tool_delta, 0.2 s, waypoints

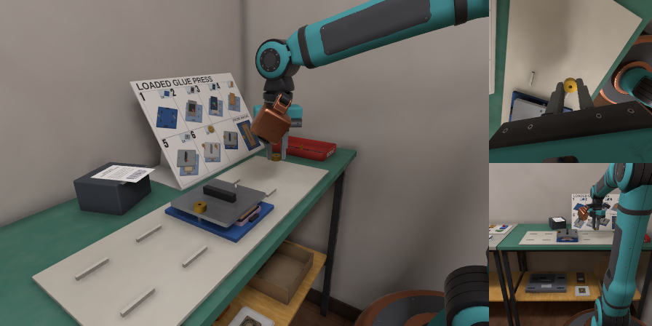R 77 231 660, 0 100 0, 100 0 4, 24. Camera 321, 0 36 93, 100 1 0

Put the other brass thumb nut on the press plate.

R458447501501499446498
